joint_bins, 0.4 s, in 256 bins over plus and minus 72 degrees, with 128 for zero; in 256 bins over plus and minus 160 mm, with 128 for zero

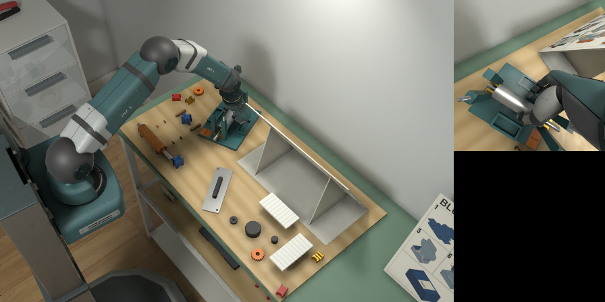R joints -13 61 82 28 82, 644 168 72, -9 59 -80, 38 -72 -58, 23, tips 15 20 124, 15 72 125, 7 43 74. Torso joints 806. Base. Camera -34 -896 1467, 32 53 -78, 84 -55 -2

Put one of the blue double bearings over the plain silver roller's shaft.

129 115 133 137 126 20 128 133 127 128 123 127 127 128 128 128 128 128 128
